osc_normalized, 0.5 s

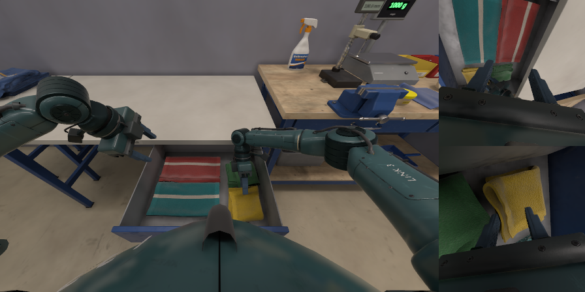R 403 -100 714, -53 -9 -84, -84 0 54, 45. L 409 208 945, 35 -24 -90, 93 -1 37, 64. Base. Head 0 46. Camera 110 0 1257, 70 0 -72, 0 -100 0

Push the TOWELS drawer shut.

[0.127, -0.003, 0.267, 0.048, -0.315, -0.024, 0.15, 0.000, 0.000, 0.000, 0.000, 0.000, 0.000, -0.15, 0.000, 0.000, 0.000, 0.000, 0.000]
